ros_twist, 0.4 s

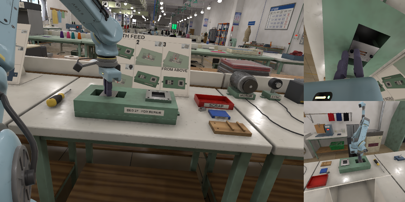R 570 -17 79, 0 0 -100, 84 54 0, 15. Base. Camera -56 -173 298, 93 -1 -36, 3 -100 8

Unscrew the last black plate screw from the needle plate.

twist: {linear: {x: 0.000, y: -0.016, z: -0.001}, angular: {x: 0.00, y: 0.00, z: -2.24}}
gripper: {position: 0.015}
cmd_vel: {linear: {x: 0.000, y: 0.000}, angular: {z: 0.000}}
